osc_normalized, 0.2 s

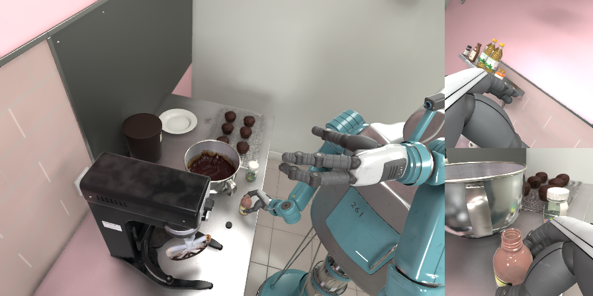R 238 -369 50, 58 -34 -74, -49 -87 2, 40, tips 16 17 125, 21 72 126, 4 73 126. L 435 -56 777, 45 -86 -23, -89 -42 -16, 96, tips 15 12 123, 21 -106 124, 4 -106 125. Camera 715 150 1076, -37 -60 -71, -89 46 8

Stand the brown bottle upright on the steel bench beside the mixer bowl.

[0.005, 0.005, -0.003, 0.013, 0.005, 0.013, 0.47, -0.008, -0.091, 0.025, 0.004, 0.054, 0.016, -0.004, 0.028, 0.013, -0.009, -0.007, -0.050, 0.006, 0.003, -0.021, -1.00, 0.000, -0.025, 0.006, 0.000, 0.025, 0.006, 0.000, 0.028, 0.000]
